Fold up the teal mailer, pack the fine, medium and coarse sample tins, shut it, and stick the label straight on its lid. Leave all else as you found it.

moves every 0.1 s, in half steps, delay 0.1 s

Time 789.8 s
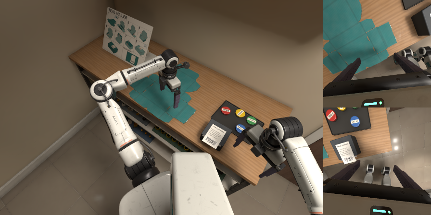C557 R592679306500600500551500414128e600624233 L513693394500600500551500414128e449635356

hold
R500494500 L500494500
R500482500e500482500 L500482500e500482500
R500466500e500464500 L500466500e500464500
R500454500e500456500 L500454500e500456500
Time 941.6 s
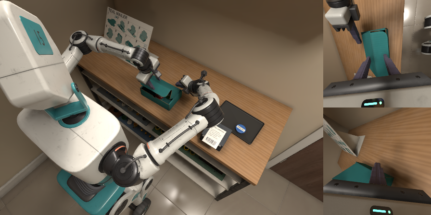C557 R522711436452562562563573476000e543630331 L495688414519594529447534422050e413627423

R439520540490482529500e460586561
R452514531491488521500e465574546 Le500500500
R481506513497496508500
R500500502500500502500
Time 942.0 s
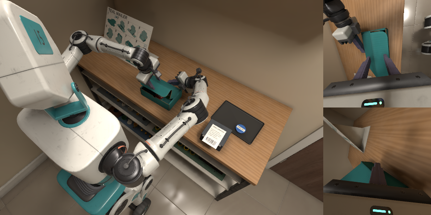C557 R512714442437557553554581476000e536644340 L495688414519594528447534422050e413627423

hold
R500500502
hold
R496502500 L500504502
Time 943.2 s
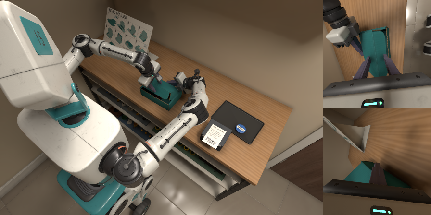C557 R510715441438557554554581476000e537643340 L497698417519594528446533423050e413633424

L502530504
L498528498
L496526494
L491526489494500504529
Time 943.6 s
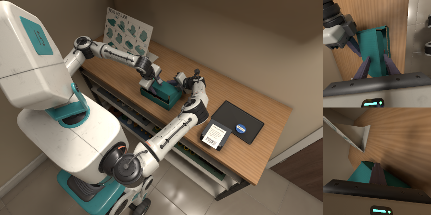C557 R510715441438557554554581476000e537643340 L496703416519594528446534423051e413635424

L485520479483500511500
L482516477477500518500
L489514485475500518500
L495516492479500513500e512508495
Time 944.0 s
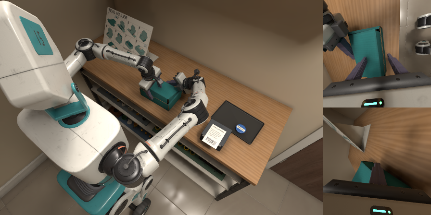C557 R510715441438557554554581476000e537643340 L493706413509598515444517419080e415638424

L498522494489500509500
L498524496494500504500
L498526496
L500522498
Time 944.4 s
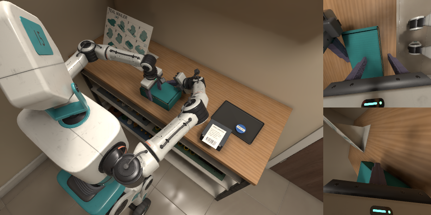C557 R510715441438557554554581476000e537643340 L493710412506599509443511418080e416640423

hold
hold
hold
L500508498
R506498500502500498500 L500502498500500500500
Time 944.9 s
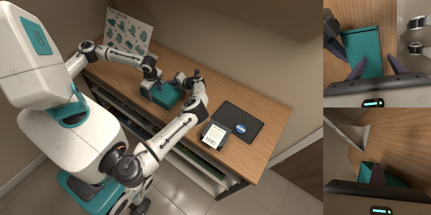C557 R510715441438557554554581476000e537643340 L493711412506599510443512418080e416640423

R530486492509502487500 L502474502504500498500
R553470482518506477500 L509444507510500493460
R557458476524508472500 L524442526515500489460
R549458477524506470500 L539460547515500489460
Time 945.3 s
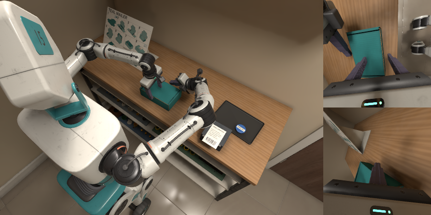C557 R519709438449558563564575483000e544635330 L495702415511598517444521420080e415636423

R543460477522506470500 L550476557515500489500e519482489
R540460473522508470500 L552482561515500489460
R538462471522508470500 L552482561515500489460
R534464472520506471500 L550484561515500489460
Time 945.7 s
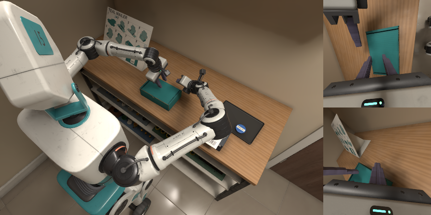C557 R529701432466556576580560491000e551626315 L507697428518594528446533422040e420633421

R534466472520506469500 L550486561515500489500
R534468470518508469500 L550484559515500489500
R534472468516510467500 L552484559515500489500
R534474468514510467500 L552484561515500489500e525500482
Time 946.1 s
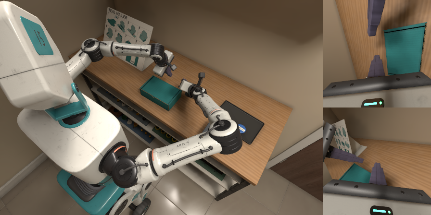C557 R536693425485551585592539493000e554622303 L518694441525589538449545427000e425634417

R534478466510508465500 L552484561515500489500e531498478
R534482464508508463500 L548484555515500489500
R534484464506510464500e496480474 L528490534
R532486466506510468500e500490474 L511496511504500496500
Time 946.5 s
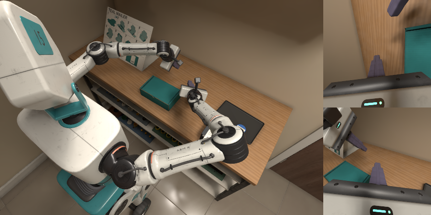C557 R544689417504546589598514488000e554617296 L527691452531584546453555431000e431635413

R519494479503506480500e501498486
hold
hold
hold
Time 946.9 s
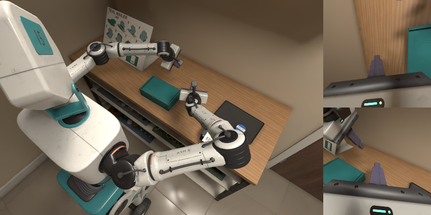C557 R546688415511544589599505486000e554617294 L527691452532583546453556432000e431635413

B499500500
B491500500
B476500500
B461500500
B452500500
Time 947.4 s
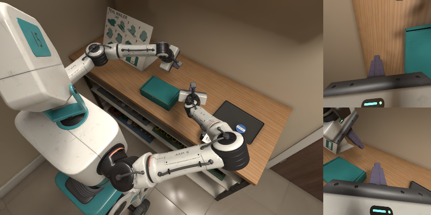C557 R542688409511545589599505486000e549617286 L524691447531583546453556431000e426635406

B452500500
B459500501
B472500501
B489500500
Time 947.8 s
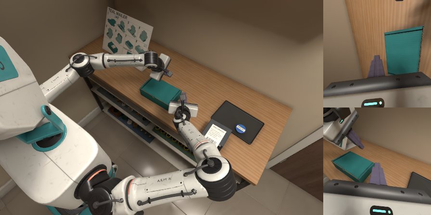C557 R531688393511544589599505486000e538617271 L512690430532583546453556432000e415635391

hold
hold
hold
hold
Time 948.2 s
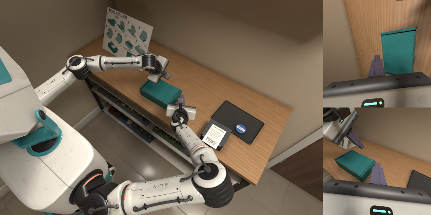C557 R530688392511544589599505486000e539617271 L512691430532583546453556432000e415635391

hold
hold
R511500481501504486500
R522500462500508470500e504504478
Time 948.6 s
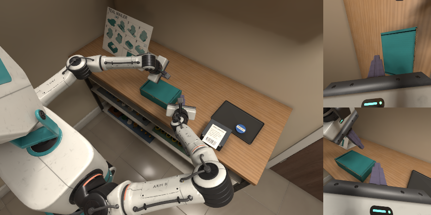C557 R531688392512544589599504485000e538616270 L512691430532583546453556432000e415635391

R523500456500508464500e506508476
R521504456498508464500e505512482
R517502459498510466500e507516483
R517504461498510466500e507520489
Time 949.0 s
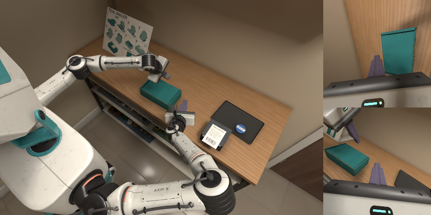C557 R535688382529539587595477479000e540619266 L511691430532583546453556432000e415635391

R517502461498508464500e507520491
R517504461498508466524e508524493
R518502463498510466500e506524504
R520504465496510466500e506524504
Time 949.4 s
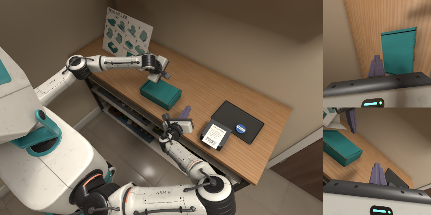C557 R539689373544531584584453474000e541624265 L511691430532583546453556432000e415634391

R520504465494510466500e506524504
R520502465496510466500e505530508
R518502463496510466500e505530508
R517504461494512466500e505532510
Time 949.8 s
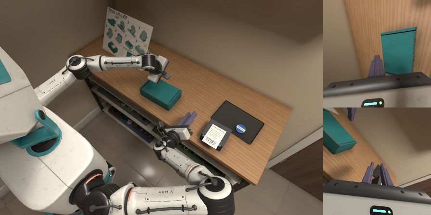C557 R543689365557521580567431470024e543630265 L511691430532583546453556432000e415635391

R515504457494512466500e506534504
R511504451492512466500e506538498
R510504445490512467500e503540492
R508508441488512469500e503536488
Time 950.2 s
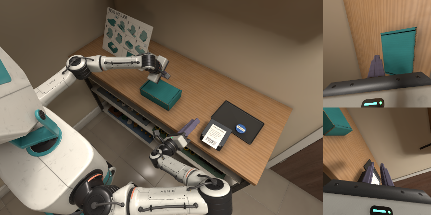C557 R546690355568509573544415470024e544638265 L511691430532583546453556432000e415634391

R508516437484512471500e503538480
R508522439482512473500e500542472 Le500502500
R512526443478512477500e500534470
R517528449473512482500e498524468
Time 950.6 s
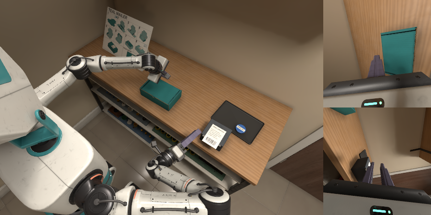C557 R548694341575503566522405479024e544646259 L511691430532583546453556432000e415635391

R519526459469510486500e497514460
R522526466467508490500e495508458
R524524474465508492500e495504462
R523520480468506496500e494502464
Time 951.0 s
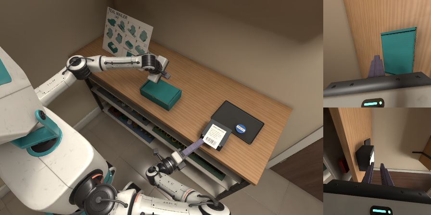C557 R553700332580510559511401502024e543649250 L511691430532583546453556432000e415635391

R513512489480502499500
hold
R500500500
hold
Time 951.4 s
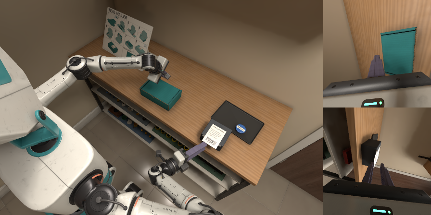C557 R555702330581516556510402514024e542648247 L511691430532583546453556432000e415635391

hold
hold
R502500500
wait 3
R521510515e498508502
R540520529e498516502
R538518527e498516498
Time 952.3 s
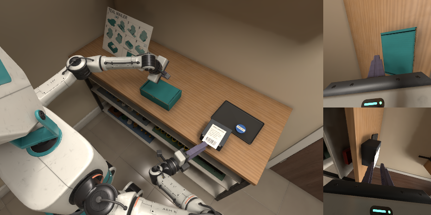C557 R559703332582516555510401514024e542650247 L511691430532583546453556432000e415635391

R525508520500500500500e498514496
R513502509
hold
hold
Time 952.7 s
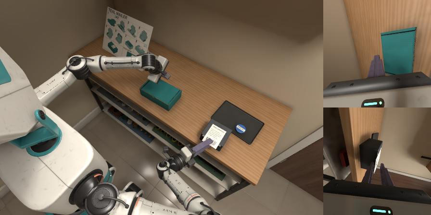C557 R564705336582516555510401514024e542652247 L511691430532583546453556432000e415635391

R500500500500500500476
hold
hold
hold
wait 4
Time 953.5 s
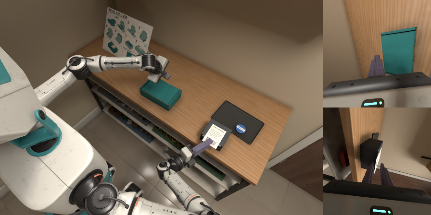C557 R564705336582516555510401514003e542652247 L511691430532583546453556432000e415635391

hold
hold
R500496500
R500474500e495500480 L500500498500502500500
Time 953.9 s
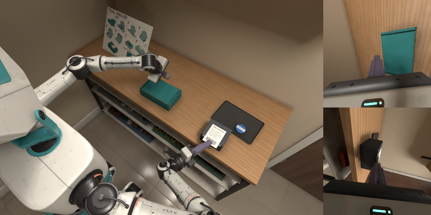C557 R564705336582516555510401514000e542652247 L511691430532583546453556432000e415635391

R500452500e492494468 L498500496
R496444502
R491444513
R467464540
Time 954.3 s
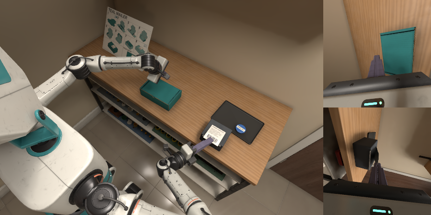C557 R563695336582516555510401514000e541649241 L511691429532583546453556432000e415635391

R443482570
R431496583e515516631
R430500585
R430502585
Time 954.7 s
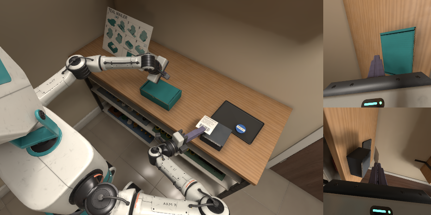C557 R551691352582516555510401514000e543653268 L511691429532583546453556432000e415635391

R428504585
R428504585e466522617
R428504585e457514611
R430502585500498500500
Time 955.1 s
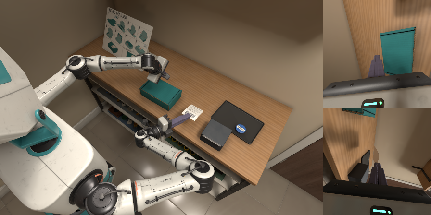C557 R535692371582516555510401514000e535658294 L511691429532583546453556432000e415635391

R430504585
R428504585
R428502585
R428502585e429508573
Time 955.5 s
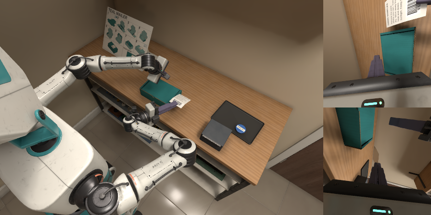C557 R519693390582516555510401514000e521663313 L511691429532583546453556432000e415635391

R427504583e424504567
R430504585e420506560
R435504579e421506549
R459502549
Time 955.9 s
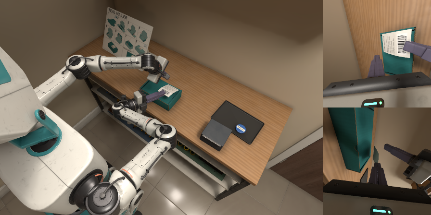C557 R503694408582516555510401514000e503665327 L511691429532583546453556432000e415635391

hold
hold
R502500500
R500498500500498500500
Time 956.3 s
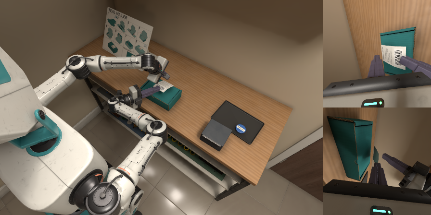C557 R500694412582516555510402514000e501665328 L511691429532583546453556432000e415635391

hold
hold
L502498500
hold
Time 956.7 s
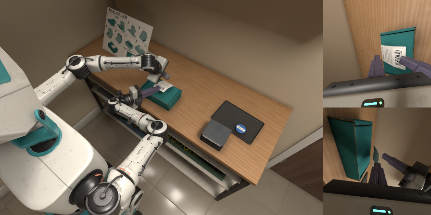C557 R500694412581516556510402514000e501665328 L511691429532583546453556432000e415635391

hold
hold
R502520502 L500514500
R502536504 L500528500
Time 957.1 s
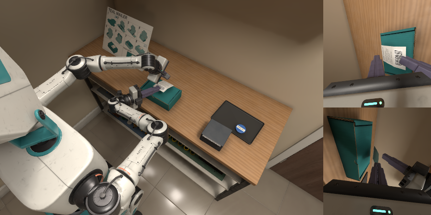C557 R500695412581516556510402514000e501666328 L511692429532583546453556432000e415635391

R498536500 L500540502
R496528496 L500544502
R495528492 L500546500
R493528492 L500548498
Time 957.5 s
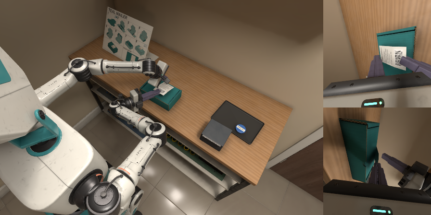C557 R499703411581516556510402514000e499670327 L511701429532583546453556432000e415640391

R496518496 L500540500
R498506498500500500510 L500532500
R500500500 L500520500
L500514500
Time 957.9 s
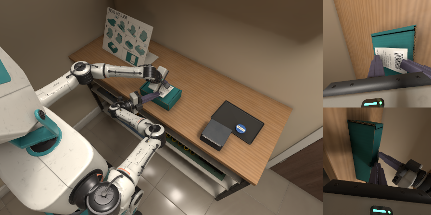C557 R499705411581516556510401514000e498671327 L511708429532583546453556432000e415644391

L500512500
R498500498
R492498495
R481496487
